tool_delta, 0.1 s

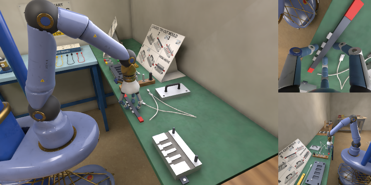R -58 517 670, 1 100 -1, 92 -1 40, 45, tips 0 -28 147, 29 17 146, -25 16 147. Base. Camera 532, -2 55 83, 100 4 0

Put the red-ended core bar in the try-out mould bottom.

R500500504500500500498t500505500i500501500m499499500 B500500500
